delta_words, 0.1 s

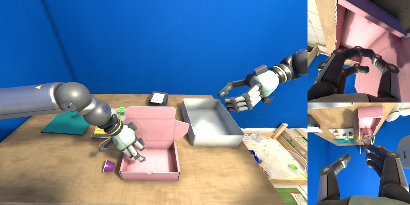R 261 249 370, -82 57 1, 0 1 -100, 42, tips 0 -31 145, 23 29 147, 0 29 147, -23 29 147. L -56 446 295, 48 88 6, -31 10 94, 58, tips 0 34 145, 23 18 116, 0 -42 147, -23 18 116. Base. Camera 556, 0 59 81, 100 0 0

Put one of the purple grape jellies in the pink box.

R right 0 open 1t500500500i500500500m500500500r500500500 L left 50 down 7 near 5 tipaway 2 cw 5 tipright 5 open 1t500500500i500500500m500500500r500500500 B500500500
